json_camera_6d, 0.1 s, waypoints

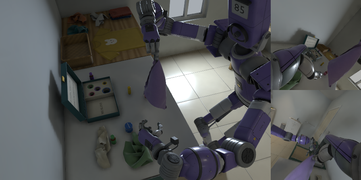R 87 -137 858, 14 91 40, 0 40 -92, 0, tips 14 41 124, 17 52 126, 6 45 63, -10 43 56. L 71 141 860, 27 -42 86, 96 17 -22, 26, tips 15 -19 124, 15 -75 125, 6 -44 74, -10 -40 66. Base. Camera 971, -5 -69 -72
{"right": {"position": [0.087, -0.137, 0.858], "rotation": [0.990, -0.129, -0.056, 0.000, 0.403, -0.915], "gripper": 0.000, "thumb": [0.014, 0.041, 0.124], "index": [0.017, 0.052, 0.126], "middle": [0.006, 0.045, 0.063], "ring": [-0.010, 0.043, 0.056]}, "left": {"position": [0.071, 0.141, 0.860], "rotation": [0.055, -0.890, -0.452, 0.961, 0.170, -0.219], "gripper": 0.026, "thumb": [0.015, -0.019, 0.124], "index": [0.015, -0.075, 0.125], "middle": [0.006, -0.044, 0.074], "ring": [-0.010, -0.040, 0.066]}, "base": [0.000, 0.000, 0.000]}

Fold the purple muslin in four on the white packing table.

{"right": {"position": [0.094, -0.138, 0.859], "rotation": [0.982, -0.189, 0.018, 0.094, 0.399, -0.912], "gripper": 0.001, "thumb": [0.016, 0.050, 0.121], "index": [0.018, 0.042, 0.122], "middle": [0.006, 0.044, 0.063], "ring": [-0.010, 0.042, 0.056]}, "left": {"position": [0.069, 0.140, 0.860], "rotation": [0.076, -0.895, -0.440, 0.951, 0.198, -0.239], "gripper": 0.026, "thumb": [0.015, -0.018, 0.124], "index": [0.015, -0.075, 0.125], "middle": [0.006, -0.044, 0.075], "ring": [-0.010, -0.041, 0.066]}, "base": [0.000, 0.000, 0.000]}
